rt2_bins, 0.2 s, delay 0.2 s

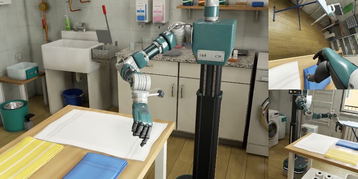R 664 -159 970, 15 -29 -95, 70 71 -11, 38, tips 15 10 124, 15 83 125, 6 43 75, -10 40 67, -21 39 59. Camera 1655 241 1566, -87 -36 -34, -38 92 -1

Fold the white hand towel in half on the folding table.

0 124 130 125 144 137 127 154 128 128 128 128 128 128 128 128 128 128 128 128 128 128 128
